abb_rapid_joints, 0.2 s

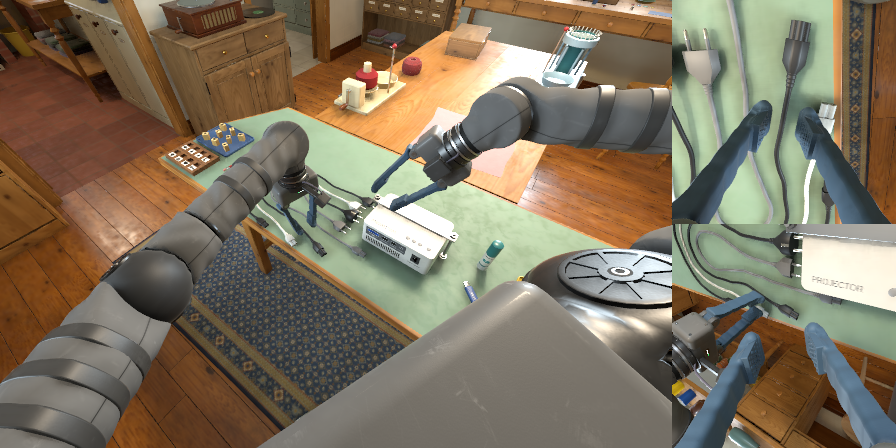R joints 54 103 -61 134 -94 53 71, 401 -349 999, 42 41 -81, -70 -43 -57, 40. L joints 66 -21 -67 44 91 -112 -79, 535 -206 846, -3 -6 -100, -11 99 -6, 24. Camera 86 -39 1422, 55 -32 -77, -50 -86 0
T_ROB_R: MoveAbsJ [53.7,102.7,-61.3,133.9,-93.9,52.5,70.7], vmax, fine, tool0;
T_ROB_R: g_MoveTo 40.1;
T_ROB_L: MoveAbsJ [65.9,-21.3,-66.7,43.5,90.9,-111.6,-78.6], vmax, fine, tool0;
T_ROB_L: g_MoveTo 23.9;

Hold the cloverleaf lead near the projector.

T_ROB_L: MoveAbsJ [64.6,-21.9,-67.4,41.2,88.5,-108.4,-81.3], vmax, fine, tool0;
